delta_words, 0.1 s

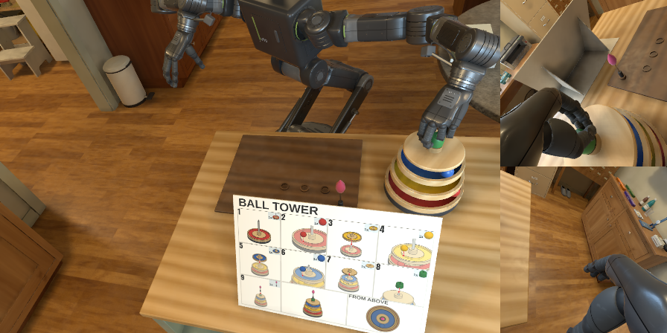R -327 624 1020, 0 100 0, -75 0 -66, 96, tips 15 -12 123, 21 106 124, 4 106 125, -13 107 122, -28 104 102. L 320 680 645, 0 100 -1, 73 1 68, 0, tips 25 -45 121, 23 -55 124, 6 -60 125, -10 -43 56, -22 -42 51. Base. Camera 885, -14 73 67, 98 19 0

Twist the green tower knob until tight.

R right 1 near 1 tipaway 0 L right 6 down 1 near 1 ccw 1 open 1t493490496i499508498m499511496r500500500l501501501 B500500500
